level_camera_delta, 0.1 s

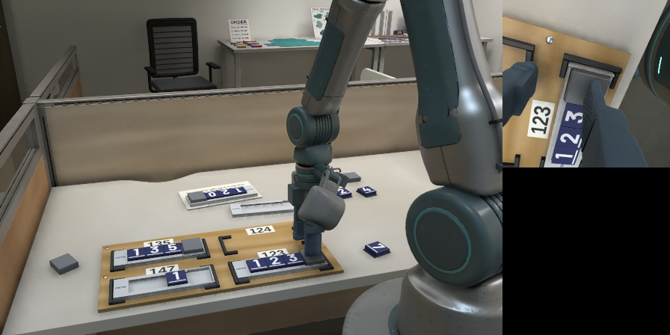R 119 494 784, 3 99 -11, 24 -12 -96, 52. Base. Camera 532, 0 38 93, 100 0 0

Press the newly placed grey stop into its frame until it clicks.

R504494487501500500500 B500500500
